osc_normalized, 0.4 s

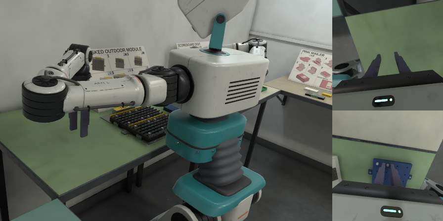R 427 -312 44, 0 1 -100, -99 -14 0, 18. L 300 360 91, 0 0 -100, 99 14 0, 50. Base. Camera -501 755 551, 66 -65 -38, -66 -74 13

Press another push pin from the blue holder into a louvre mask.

[0.002, -0.008, -0.050, 0.000, 0.000, 0.000, 0.72, 0.000, 0.000, 0.000, 0.000, 0.000, 0.000, 0.22, 0.000, 0.000, 0.000]
